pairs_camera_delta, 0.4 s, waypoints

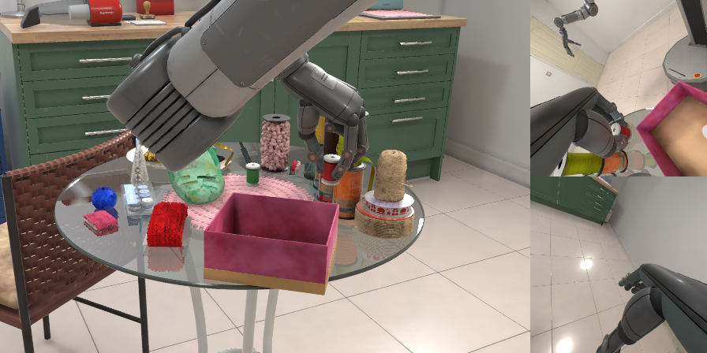R 1069 -36 766, -3 94 34, 29 -32 90, 114, tips 18 -13 147, 25 124 148, 5 125 149, -15 125 145, -33 123 122. L 103 -18 966, 6 83 56, -94 -14 30, 8, tips 18 -42 148, 28 -68 150, 8 -67 149, -12 -50 67, -26 -50 61. Camera 452, 3 -94 -35

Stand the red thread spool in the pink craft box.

R: position x=+0 y=+0 z=+0 rotation rx=+0.1 ry=+0.0 rz=-0.1 | L: position x=-63 y=+9 z=-29 rotation rx=-0.2 ry=-18.0 rz=-7.6 grip=-8 thumb thumb_x=+1 thumb_y=-10 thumb_z=-3 index index_x=-1 index_y=+5 index_z=-2 middle middle_x=+0 middle_y=+6 middle_z=-2 ring ring_x=+0 ring_y=+0 ring_z=+0 little little_x=+0 little_y=+0 little_z=+0
